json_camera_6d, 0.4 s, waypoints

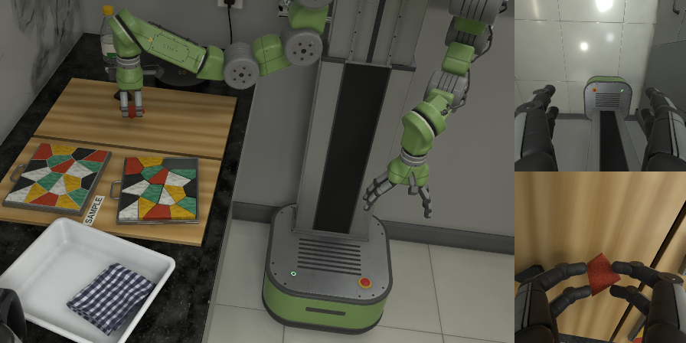R -347 -169 1547, -8 75 66, 19 66 -73, 30, tips 18 -24 130, 18 22 131, -18 21 130, -18 -21 130. L 347 83 1383, -7 75 66, -99 -12 4, 126, tips 18 74 147, 18 -74 147, -18 -74 147, -18 74 147. Base. Camera 978, 7 -75 -66
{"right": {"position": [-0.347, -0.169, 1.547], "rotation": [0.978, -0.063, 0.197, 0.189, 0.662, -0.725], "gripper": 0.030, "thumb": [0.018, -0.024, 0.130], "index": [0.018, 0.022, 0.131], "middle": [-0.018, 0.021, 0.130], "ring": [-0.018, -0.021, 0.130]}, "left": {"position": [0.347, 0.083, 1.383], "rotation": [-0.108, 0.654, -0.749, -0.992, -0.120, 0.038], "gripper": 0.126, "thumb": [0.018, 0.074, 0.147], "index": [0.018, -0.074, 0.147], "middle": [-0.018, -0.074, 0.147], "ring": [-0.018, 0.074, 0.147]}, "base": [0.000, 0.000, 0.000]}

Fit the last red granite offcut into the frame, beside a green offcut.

{"right": {"position": [-0.252, -0.094, 1.474], "rotation": [0.759, -0.384, 0.525, 0.646, 0.539, -0.540], "gripper": 0.015, "thumb": [0.018, -0.021, 0.130], "index": [0.018, 0.016, 0.129], "middle": [-0.018, 0.017, 0.128], "ring": [-0.018, -0.016, 0.128]}, "left": {"position": [0.347, 0.083, 1.384], "rotation": [-0.108, 0.654, -0.749, -0.992, -0.120, 0.038], "gripper": 0.126, "thumb": [0.018, 0.074, 0.147], "index": [0.018, -0.074, 0.147], "middle": [-0.018, -0.074, 0.147], "ring": [-0.018, 0.074, 0.147]}, "base": [0.000, 0.000, 0.000]}
